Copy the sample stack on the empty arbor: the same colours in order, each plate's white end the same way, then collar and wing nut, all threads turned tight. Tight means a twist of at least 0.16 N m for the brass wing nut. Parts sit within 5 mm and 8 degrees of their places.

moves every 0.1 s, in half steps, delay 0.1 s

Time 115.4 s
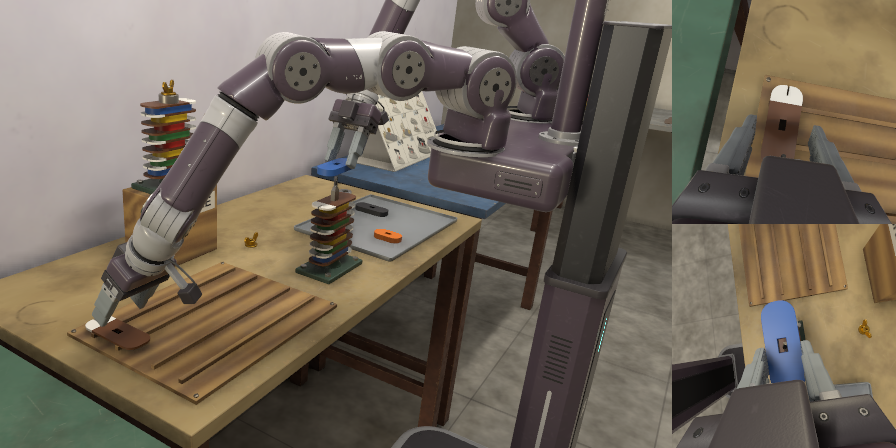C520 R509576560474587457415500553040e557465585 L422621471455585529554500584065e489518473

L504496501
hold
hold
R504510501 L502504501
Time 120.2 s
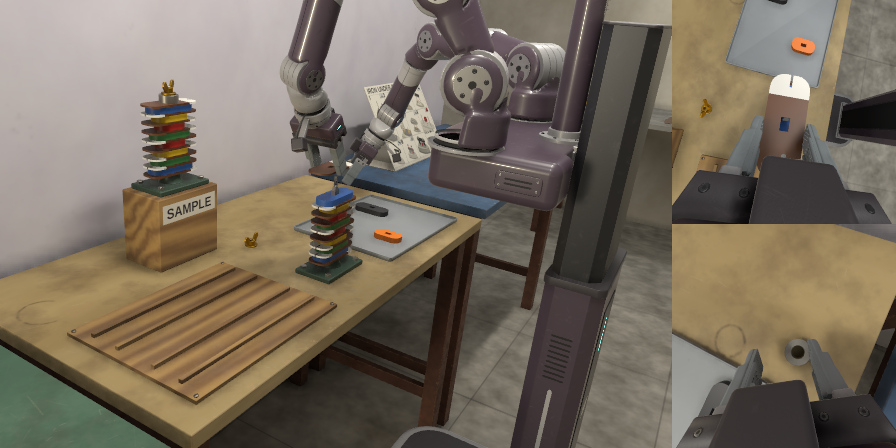C520 R518622688450587499500501600056e569516652 L506578555526585545587500450049e514463519

hold
hold
R501498498 L501498498
hold
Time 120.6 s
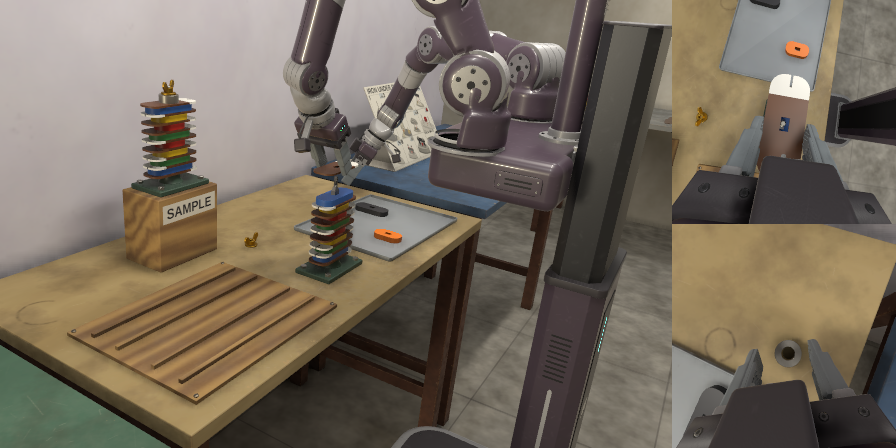C520 R518622691450587501503501600056e570519653 L508578556528585545585500448049e514464522

L503500499
R501504498 L501508498
R500510500 L501518498
R500518500 L501520498
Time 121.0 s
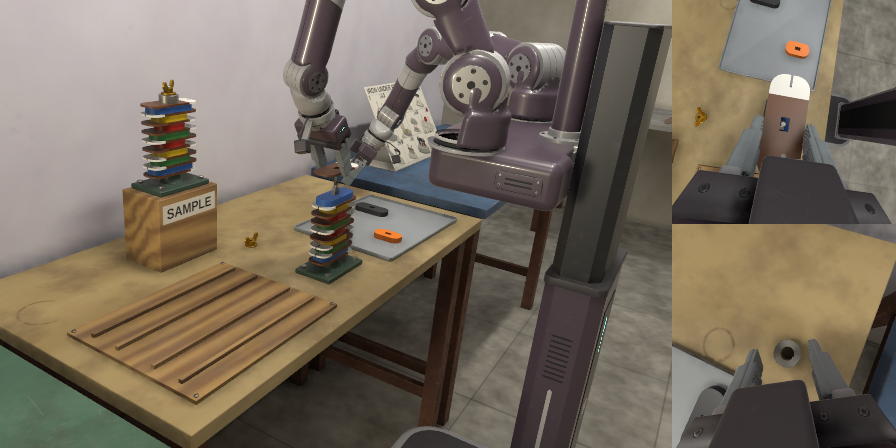C520 R518623691450587501503501600056e570519653 L508579556528585545585499448049e514464522

R502522501 L501520498
R503524499 L501520498
R502518501 L501520496
R501516498 L501524496
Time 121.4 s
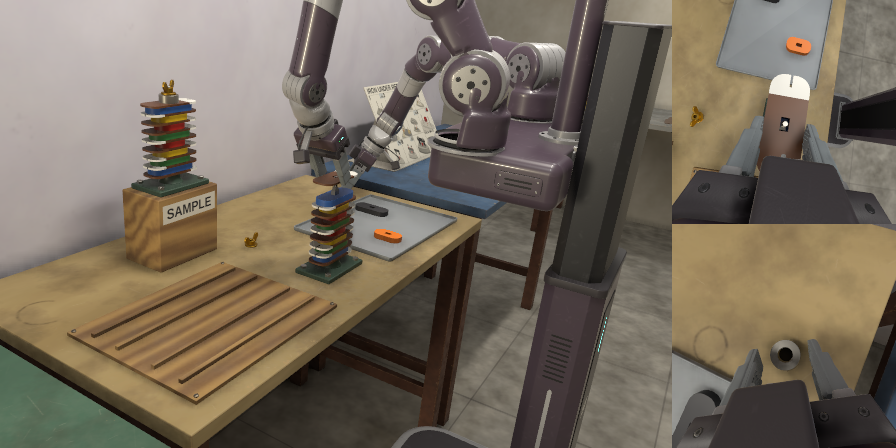C520 R518628691450587501503501600056e570524653 L508584556528585545585499448049e510468523

R501514498 L501530498
R501514498 L501528498
R500510500 L501524498
R503504499 L501512498
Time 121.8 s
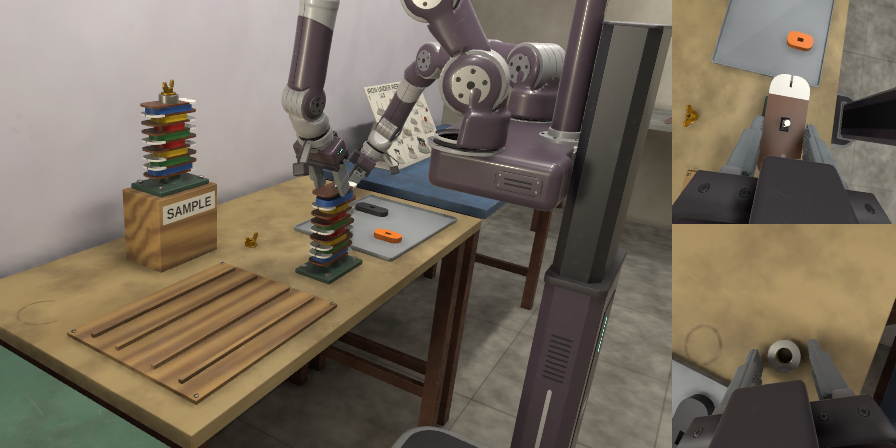C520 R518632691450587501503501600056e570528653 L508590556529585545585499448049e507473524

hold
hold
R501498498500500500460 L501498496500500500516
R501498498500500500460
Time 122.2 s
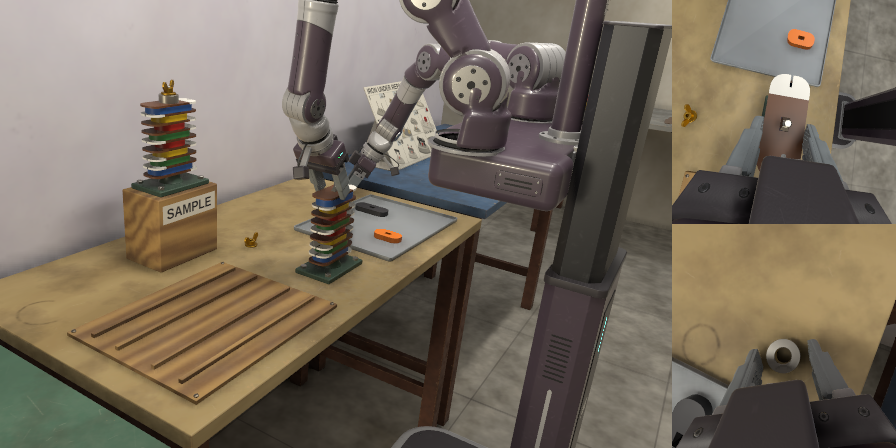C520 R518632691450587501503500600054e570529653 L508591556528585545585499448054e506474525

R501498498502500501461
L501500498
R501494496 L499498497
R501478496 L495486490
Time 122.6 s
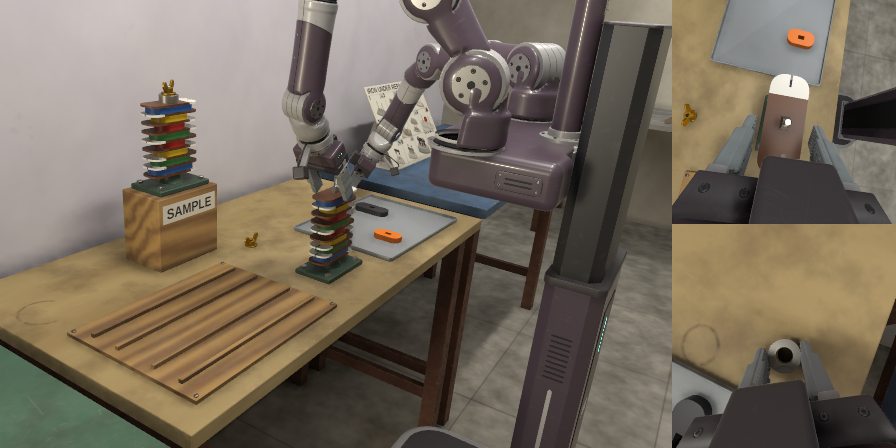C520 R518632691450587501503500600039e570529653 L508591556528585545585499448065e506474524

R499458491 L490472480
R497436467500498500500 L479460459499494502500
R497424437498496499500 L464456441499488502500
R496422416499492497500 L454470425500478500500
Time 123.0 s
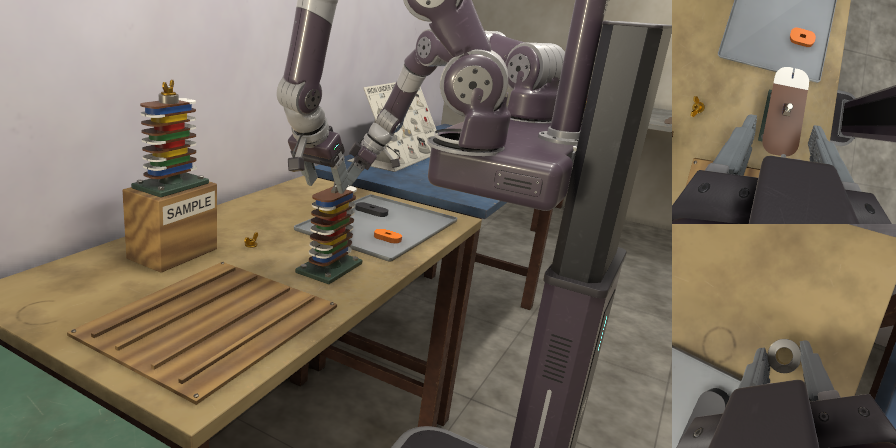C520 R517623688450586502502499600039e569520653 L504585551526585546587500450065e507470520

R493428404498490499500 L446488418498470499500
R491434399498490499500 L443496414498466499500
R493434400498492499500 L441498414497464501500
R495434401498492499500 L443498414497464501500
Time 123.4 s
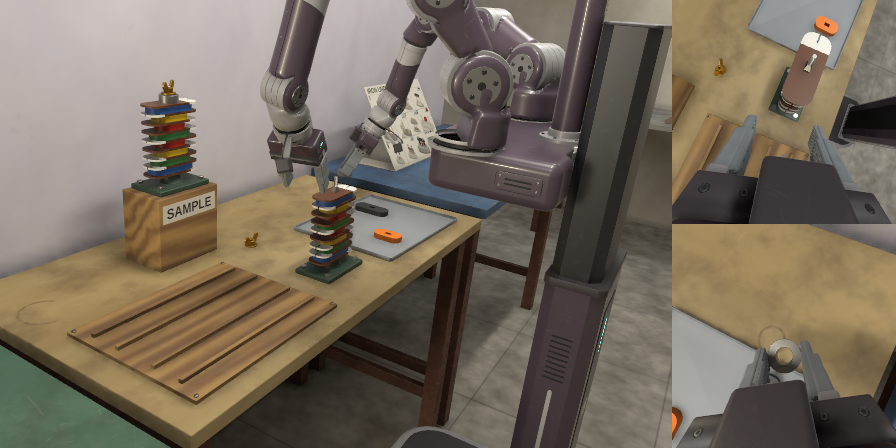C520 R516609668450587499497500600039e566500645 L493582534516585550595500470065e507467506

R495434399498490499500 L445496415496464501500
R493436398500490500500 L446496418496466501500
R493436400499490502500 L451498423497468501500
R492434402497490501500 L460498439497474501500
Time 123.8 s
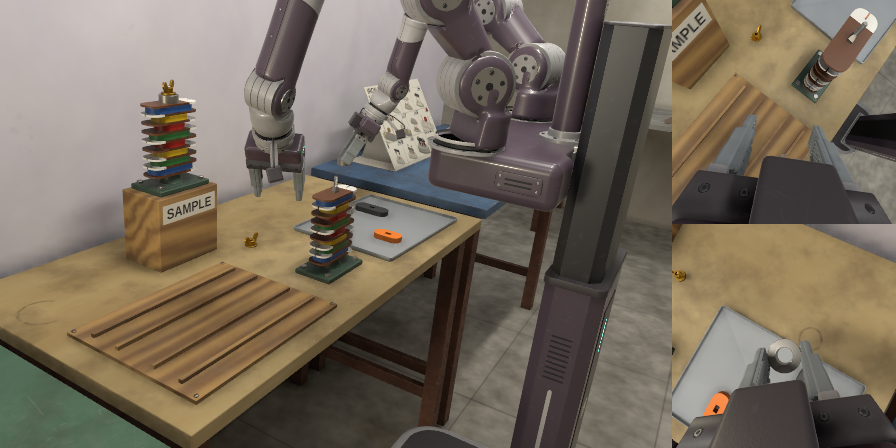C520 R514595648451587497491499600039e564484633 L481581516503586551600500494065e507468494

R494434402498490499500 L473498457497482501500
R495440401498492499500 L488498479
R494444396497492501500
R493450394497490501500
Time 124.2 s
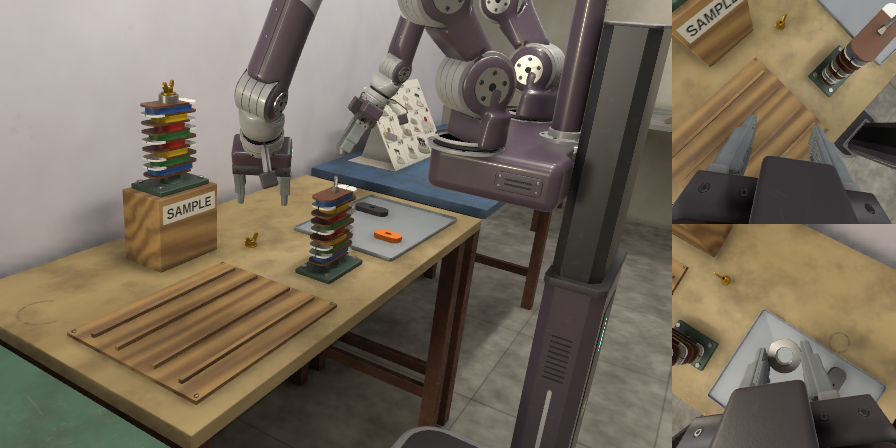C520 R512582627451587494486499599039e565470618 L476581509498586550600500505065e507469488

R494458392498490499500 L502498501
R493468387498490499500
R494478385497490501500
R494486385499490502500
